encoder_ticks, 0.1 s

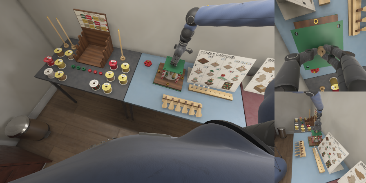R joints 91 51 -114 93 -66 2 -8, 759 -413 198, -3 4 -100, -76 65 5, 12, tips 0 -18 176, 15 18 178, -15 14 177. Torso joints 894. Base. Camera 123 -17 932, 48 -6 -88, -12 -99 0
3085,2630,746,3108,1292,2071,1962,12,0,-18,176,15,18,178,-15,14,177,894,0,0,2048

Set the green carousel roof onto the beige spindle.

3081,2629,746,3103,1295,2070,1958,0,0,-4,170,15,5,173,-15,5,173,894,0,0,2048
